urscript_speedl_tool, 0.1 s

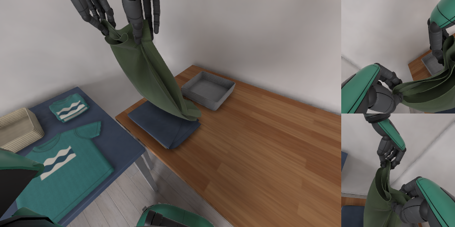R -77 100 332, -9 97 24, -32 -26 91, 0, tips 21 49 121, 22 65 127, 4 51 123, -13 53 122, -28 54 109. L -187 97 419, 16 96 21, -59 26 -76, 1, tips 13 -43 122, 24 -58 126, 5 -60 126, -13 -52 122, -28 -54 110. Base. Head 17 40. Camera 1276, -3 74 67, 100 4 0

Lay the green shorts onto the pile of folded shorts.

speedl(in_tool([0.056, -0.036, 0.020, 0.00, 0.00, 0.00]), a=5) # right
rq_move(255) # right
set_thumb([0.000, 0.000, 0.000]) # right
set_index([0.000, 0.000, 0.000]) # right
set_middle([0.000, 0.000, 0.000]) # right
set_ring([0.000, 0.000, 0.000]) # right
set_little([0.000, 0.000, 0.000]) # right
speedl(in_tool([-0.001, 0.073, 0.012, 0.00, 0.00, 0.00]), a=5) # left
rq_move(255) # left
set_thumb([0.000, 0.000, 0.000]) # left
set_index([0.000, 0.000, 0.000]) # left
set_middle([0.000, 0.000, 0.000]) # left
set_ring([0.000, 0.000, 0.000]) # left
set_little([0.000, 0.000, 0.000]) # left
set_base([0.000, 0.000, 0.00])
set_head([0.00, 0.00])
